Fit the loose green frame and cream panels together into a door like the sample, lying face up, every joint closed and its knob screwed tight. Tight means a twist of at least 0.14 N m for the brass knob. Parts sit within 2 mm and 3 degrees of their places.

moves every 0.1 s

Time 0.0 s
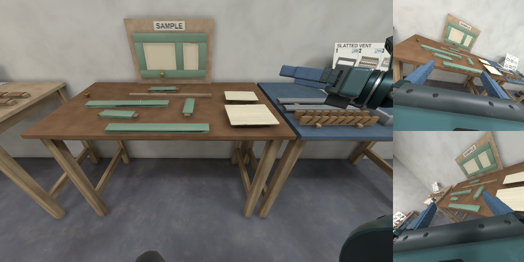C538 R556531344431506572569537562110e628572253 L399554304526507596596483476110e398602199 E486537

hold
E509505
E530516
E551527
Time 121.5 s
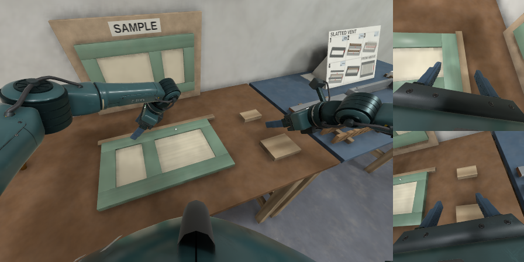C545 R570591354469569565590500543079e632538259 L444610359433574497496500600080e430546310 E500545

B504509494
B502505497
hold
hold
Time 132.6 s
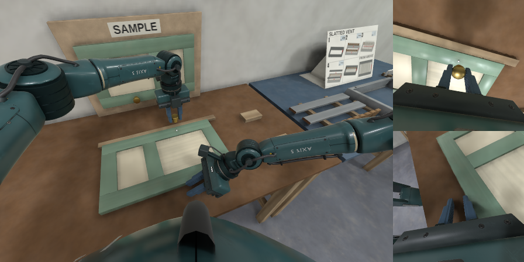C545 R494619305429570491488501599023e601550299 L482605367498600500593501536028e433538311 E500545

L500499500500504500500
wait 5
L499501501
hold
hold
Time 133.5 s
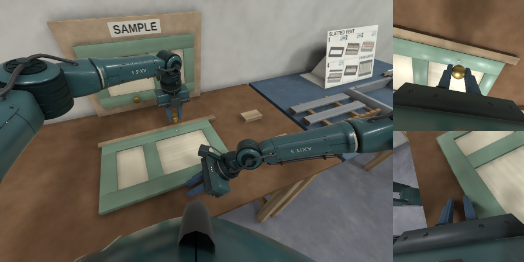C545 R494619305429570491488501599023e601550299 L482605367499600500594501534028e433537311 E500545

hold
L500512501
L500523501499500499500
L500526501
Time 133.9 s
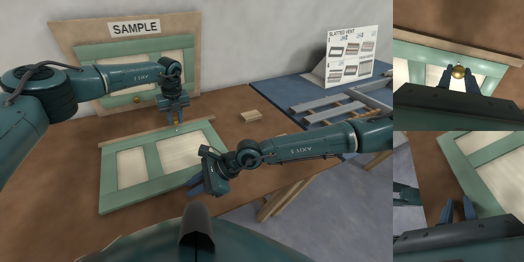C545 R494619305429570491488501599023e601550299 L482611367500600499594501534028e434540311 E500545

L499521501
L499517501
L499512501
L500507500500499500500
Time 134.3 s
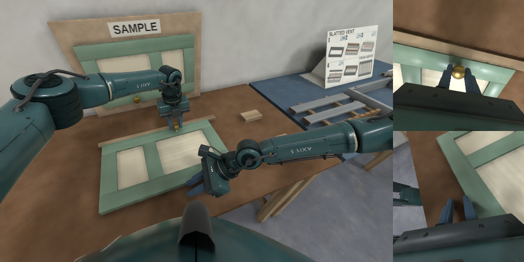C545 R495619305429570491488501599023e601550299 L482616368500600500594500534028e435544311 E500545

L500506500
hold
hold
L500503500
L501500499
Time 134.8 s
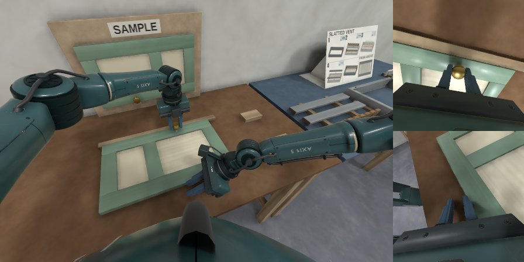C545 R495619305429570491488501599023e601550299 L482616367500600500594501535028e435544311 E500545

hold
hold
L499503500
L499506501
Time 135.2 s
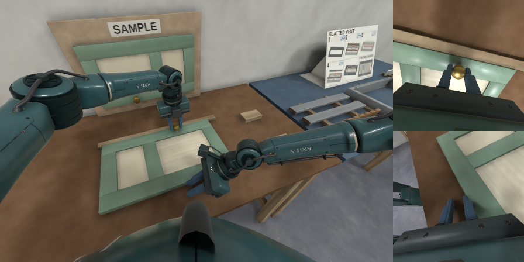C545 R494619305429570491488501599023e601550299 L482617367500600500594500535028e435544311 E500545

hold
hold
hold
L499502501500522500500
L499502501500545500500
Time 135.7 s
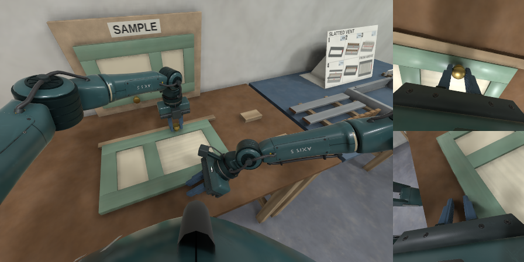C545 R494619305429570491488501599023e601550299 L482617367500600500597500524028e435544311 E500545

L499502501500554500500
L499502501500554500500
L500502501500555500500
L500502501500555500500
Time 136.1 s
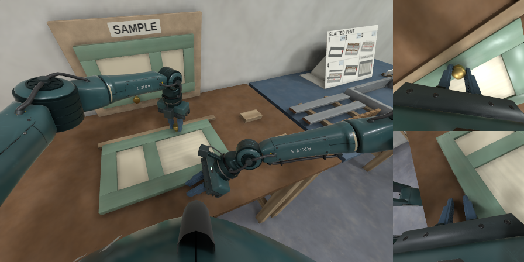C545 R494619305429570491488501599023e601550299 L482617367500600499585500448028e435545311 E500545

L500502500500555500500
L500502500500554500500
L500502500500555500500
L500502500500555500500
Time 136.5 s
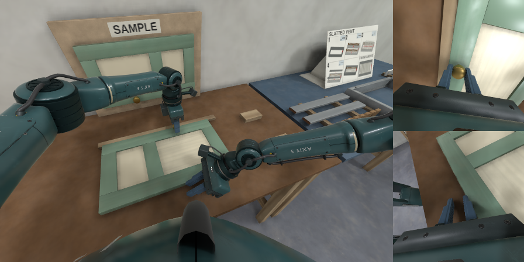C545 R494619305429570491488501599023e601550299 L482617367500600499521499402028e435546311 E500545

L500502500500555500500
L501502500500555500500
L501502499500555499500
L500502499500554499500
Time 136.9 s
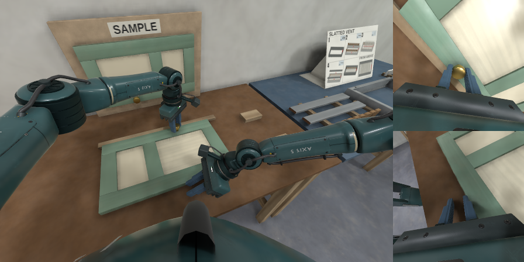C545 R494619305429570491488501599023e601550299 L482617367500600499445499417028e435547311 E500545

L500502499500554500500
L500502499500554500500
L500502499500554499500
L500502499499554500500
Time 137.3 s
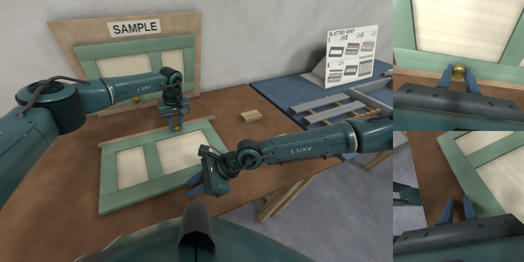C545 R494619305429570491488501599023e601550299 L482617367500600500402500482028e435547311 E500545

L500502499499554500500
L500502498499551500500
L499501498500532500500
L499501499499512500500e499496499
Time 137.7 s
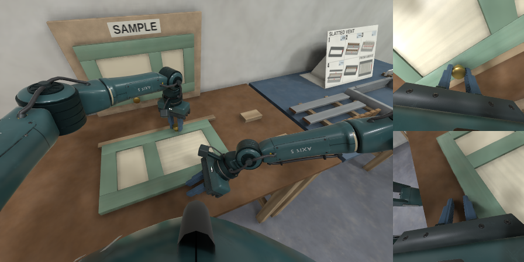C545 R494619305429570491488501599023e601550298 L482617367500600500411500546028e434547311 E500545

hold
L499501499499500500500
L499502499499500500514
L499502499499500500507
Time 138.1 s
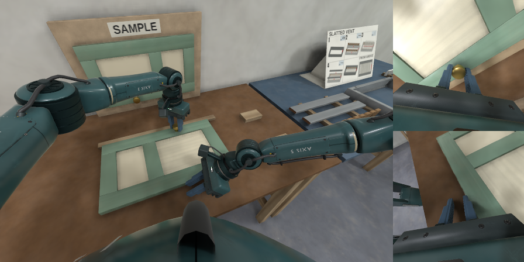C545 R494619305429570491488501599023e601550299 L482617367500600500413500549029e435547311 E500545

hold
L500500500
L500500500500495500500
L500500500500477500500
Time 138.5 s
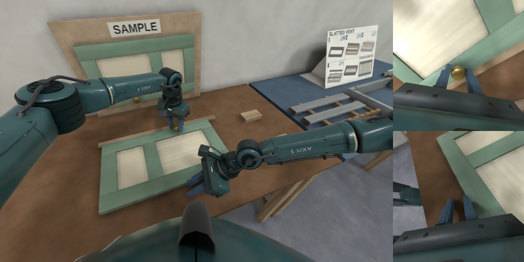C545 R494619305429570491488501599023e601550299 L482617367500600499411500546035e435547311 E500545

L500500501500456500500
L500500501500446500500
L500501501500445500500
L500501500500445500500
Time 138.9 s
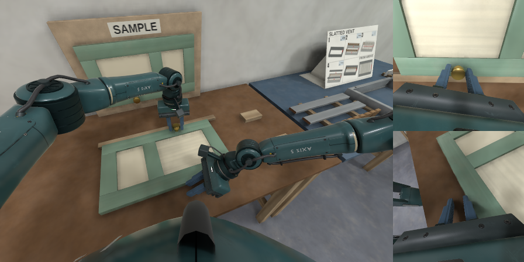C545 R494619305429570491488501599023e601550299 L482617367500600500403500477035e435547311 E500545

L500501500500444500500
L500500501500444500500
L500500501499444500500
L500500501499444500500
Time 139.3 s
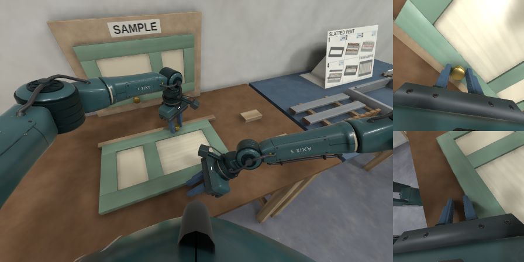C545 R494619305429570491488501599023e601550299 L482617367500600499451499413035e435546311 E500545

L499501500500444500500
L499501500500444500500
L499501501500444500500
L500501501500444500500
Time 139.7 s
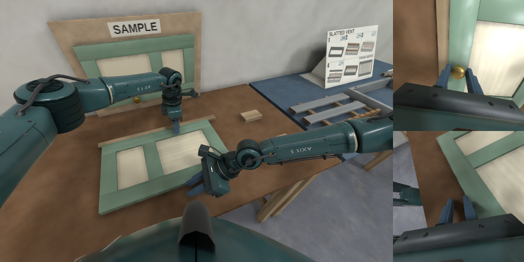C545 R494619305429570491488501599023e601550299 L482617367500600499531499405035e435546311 E500545

L500500500500445500500
L500500500500445500500
L500501501500444500500e502495501
L500501501499444500500
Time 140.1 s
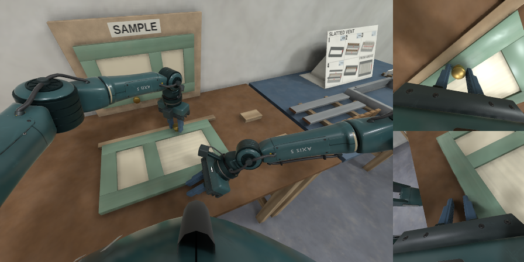C545 R494619305429570491488501599023e601550299 L482617367500600500590500457035e435545311 E500545

L500500501499444500500
L500500500500444500500
L500501500500444501500
L499501501500443500500
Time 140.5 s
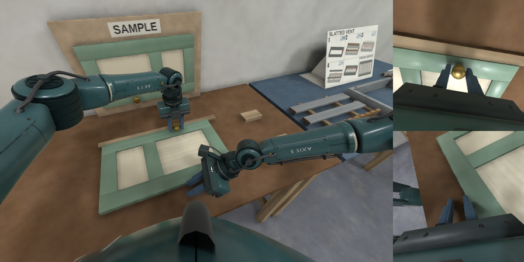C545 R494619305429570491488501599023e601550299 L482617367500600499593501537035e435544311 E500545

L500501501500443500500
L499500501499445500500
L500500500499445500500
L499501500500445500500
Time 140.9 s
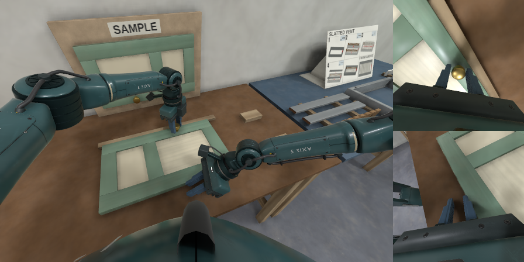C545 R494619305429570491488501599023e601550299 L482617367500600499535501593035e435544311 E500545

L500501500500444500482
L499501501499444500500
L500500500499452500500
L500501500500489500500
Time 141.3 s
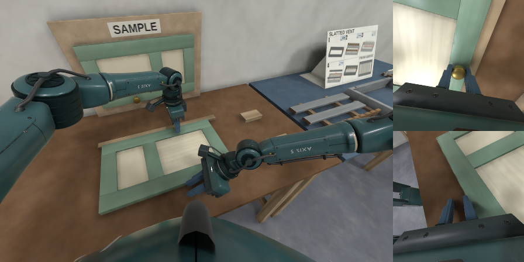C545 R494619305429570491488501599023e601550299 L482617367500600500459500591029e435543311 E500545

L500501500500531500500
L500501500500552500500
L500501500500556500500
L500501500500555500500
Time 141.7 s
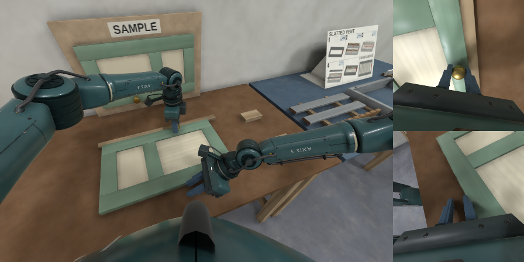C545 R494619305429570491488501599023e601550299 L482617367500600499518501598028e435544311 E500545

L500501500500555500500
L500501500500556500500
L500501500500557500500
L500501500500556500500
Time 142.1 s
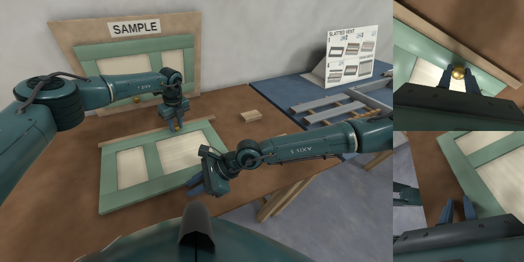C545 R494619305429570491488501599023e601550299 L482617367500600499585501553028e435545311 E500545

L500501500500555500500
L500501500500556500500
L500501500500556500500
L500501500500556499500
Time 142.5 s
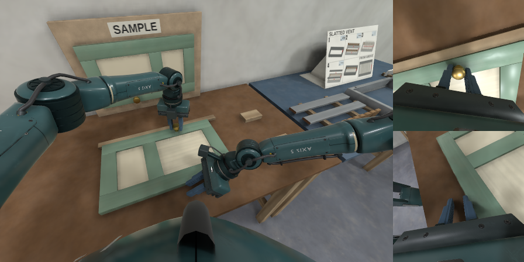C545 R494619305429570491488501599023e601550299 L482617367499600499597500475028e435546311 E500545

L500501500500556499500
L500501500500556500500
L500501500500556500500e500498500
L500501500500556500500
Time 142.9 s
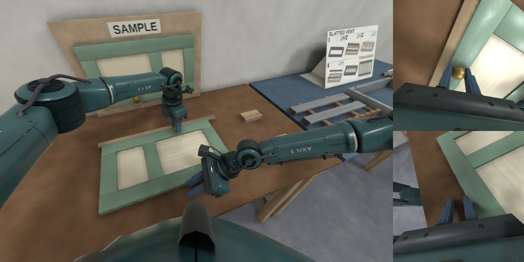C545 R494619305429570491488501599023e601550299 L482617367499600500548500412028e435546311 E500545

L500501500500556500500
L500501500500556500500
L500501500500557500500
L500501500500555499500
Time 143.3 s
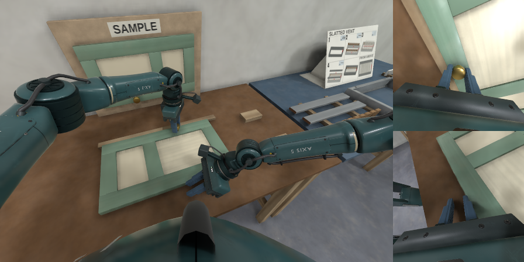C545 R494619305429570491488501599023e601550299 L482617367499600500467499405028e435546311 E500545

L500501500500555500500
L500501500500556500500
L500501499500556500500
L500501499499556500500
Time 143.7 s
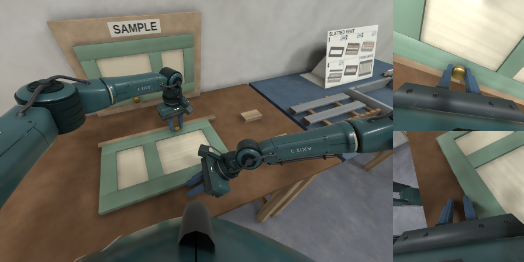C545 R494619305429570491488501599023e601550298 L482617367499600500409499459028e435547311 E500545

L500501499499556500500
L500501499499556500500
L499501499499552500500
L499501499499533500500
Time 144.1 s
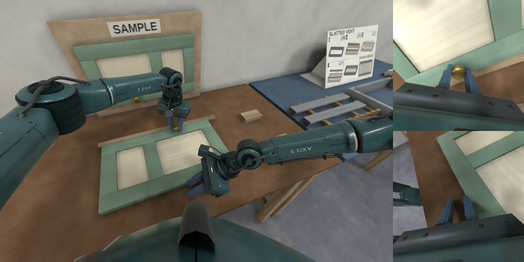C545 R494619305429570491488501599023e601550299 L482617367500600500407500537028e435547311 E500545

hold
L499501499500502500500
hold
L499501499499500500500
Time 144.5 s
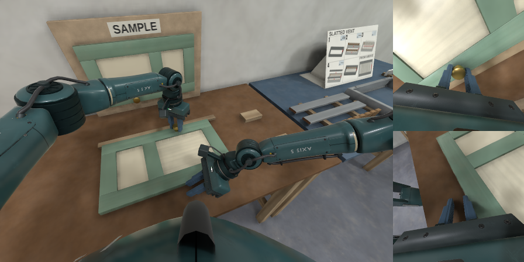C545 R494619305429570491488501599023e601550298 L482617367500600500412500548028e434547311 E500545

hold
hold
L499501499499499500514
L499501499499499500507
hold
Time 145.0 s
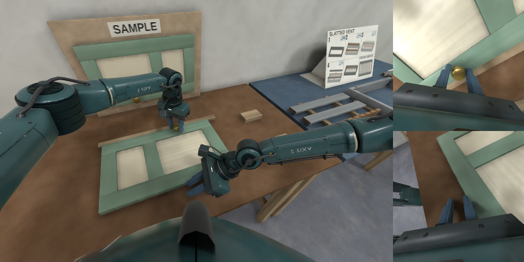C545 R494619305429570491488501599023e601550299 L482618367500600499412500548035e434547311 E500545

hold
L500500501500496500500
L500500501500477500500
L500500501500457500500
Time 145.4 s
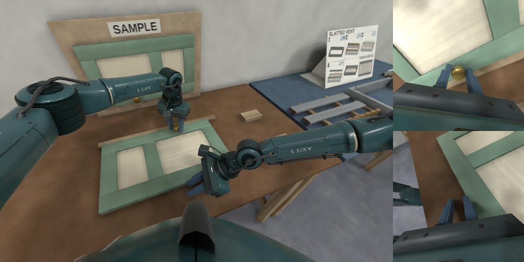C545 R494619305429570491488501599023e601550299 L482617367500600499404500527035e434547311 E500545

L500501501500446500500
L500501501500444500500e502496501
L500501501500445500500
L500500501500445500500
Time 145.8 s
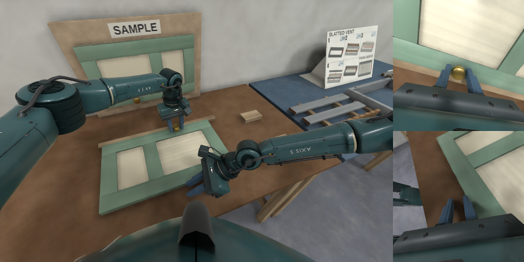C545 R494620305429570491488501599023e601550299 L482618367500600500414499448035e435547311 E500545

L499501500500444500500
L499500500500444500500
L500500501500444500500
L500500501500445500500
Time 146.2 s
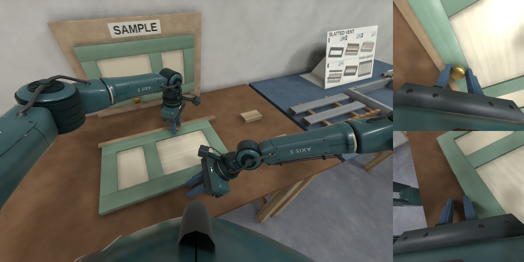C545 R494620305429570491488501599023e601550299 L482618367499600500480499402035e435547311 E500545

L500501501500444500500
L500501500500444500500
L500501500500444500500
L500500501500444500500
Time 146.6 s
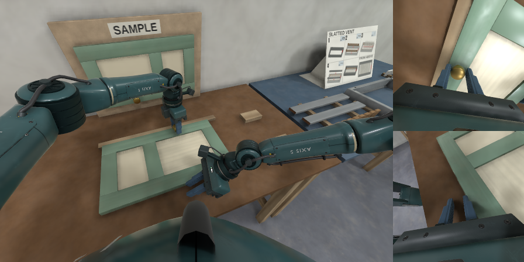C545 R494620305429570491488501599023e601550299 L482618367499600500559500419035e435547311 E500545

L499500501500445500500
L499500500500445500500
L500501500500445500500
L500501501500444500500e502497501
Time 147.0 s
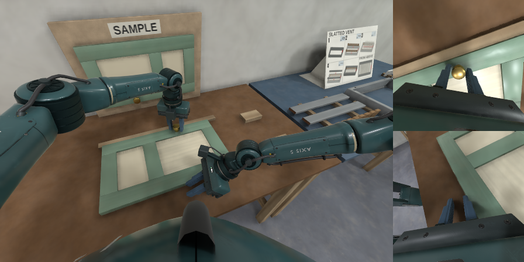C545 R494620305429570491488501599023e601550299 L482618367500600500599500488035e435546311 E500545

L500501501499444500500
L500500501500444500500
L500500500500445500500
L499501500500445500500
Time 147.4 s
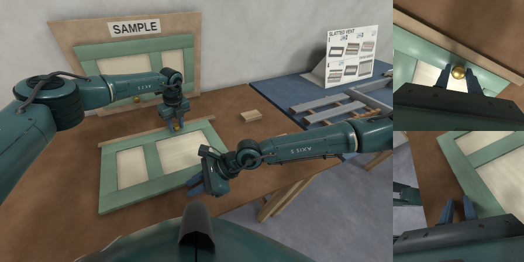C545 R494619305429570491488501599023e601550299 L482617367500600499577501564035e435545311 E500545

L499501501500444500500
L500500501500444500500
L500500500500444500500
L500501500500445500482
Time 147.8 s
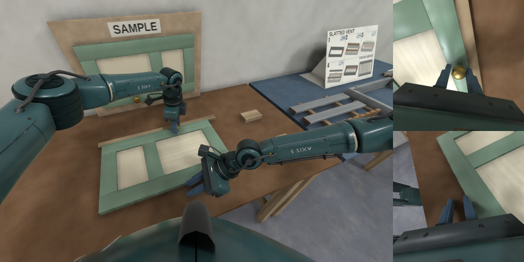C545 R494619305429570491488501599023e601550299 L482617367499600500505500600035e435544311 E500545

L499501501499444500500
L500501501499452500500
L499501500500490500500e501497501
L499501500500531500500
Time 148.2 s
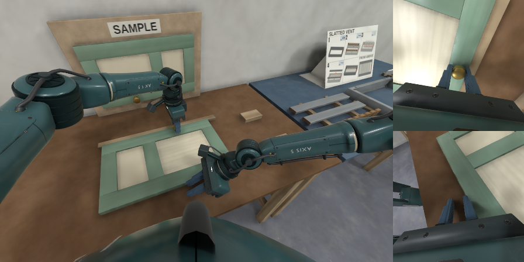C545 R494619305429570491488501599023e601550299 L482618367500600500468500595028e436543311 E500545

L499501500499552500500
L499501500500556500500
L499501500500556500500
L499501500500556500500
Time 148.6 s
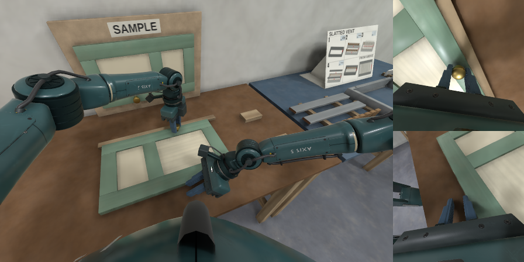C545 R494619305429570491488501599023e601550299 L482618367500600500547501588028e435544311 E500545

L499501500500556500500
L499501500500555500500
L499501500500556500500
L499501500500556500500
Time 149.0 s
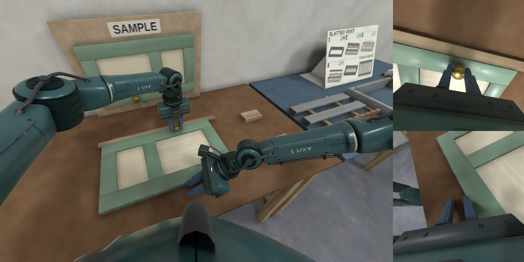C545 R494619305429570491488501599023e601550299 L482618367500600499597500525028e435545311 E500545

L500501500500555500500
L500501500500556500500
L500501500500556500500
L500501500500556500500
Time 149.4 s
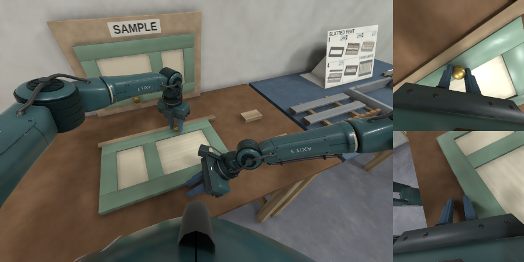C545 R494619305429570491488501599023e601550299 L482618367500600499584500446028e435546311 E500545

L500501500500555500500
L500501500500555500500
L500501500500556500500
L500501500500556500500
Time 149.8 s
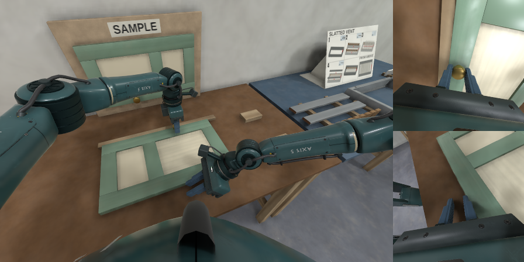C545 R494619305429570491488501599023e601550299 L482618367499600499519500402028e435546311 E500545

L500501500500557500500
L500501500500556500500
L500501500500555500500
L500501499500556499500
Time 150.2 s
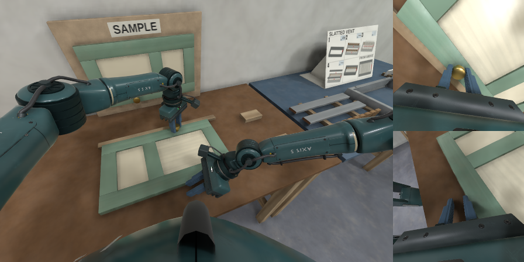C545 R494619305429570491488501599023e601550299 L482618367499600500441499420028e435547311 E500545

L500501499500556499500
L500501499500556500500e501497501
L500501499500556500500
L500501499500556500500
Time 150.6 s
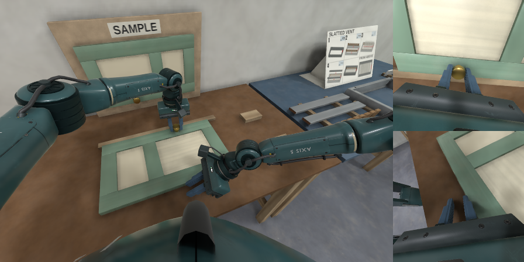C545 R494620305429570491488501599023e601550299 L482618367500600500401500489028e435547311 E500545

L500501499499556500500
L500501499499553500500
L499501499499533500500
L499501499499512500500
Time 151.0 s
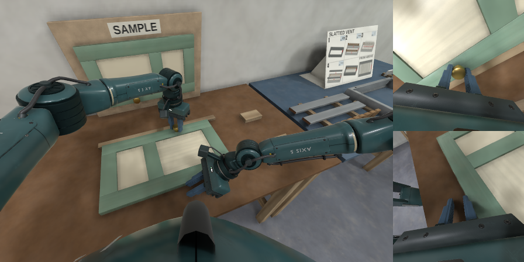C545 R494620305429570491488501599023e601550299 L482618367500600500412500547028e435547311 E500545

hold
hold
L499501499500500500515
L499501499500500500507
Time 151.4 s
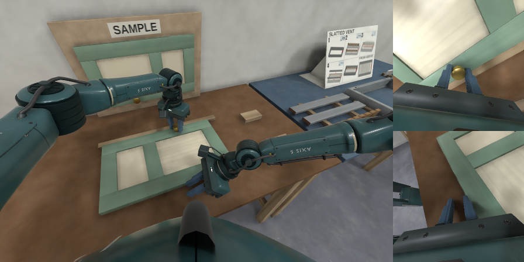C545 R494620305429570491488501599023e601550299 L482618367500600500412500548036e435547311 E500545

hold
hold
L501500501499496500500
L501500501499477500500
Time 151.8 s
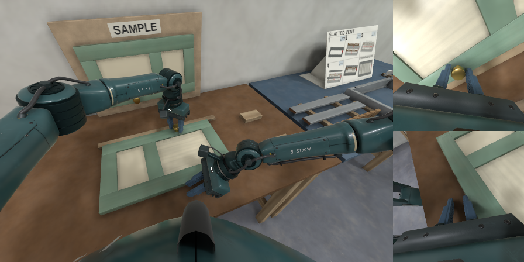C545 R494620305429570491488501599023e601550299 L482618367500600499409500542035e435547311 E500545

L500501501500456500500
L499501500500446500500
L499501500500445500500
L500500501500445500500
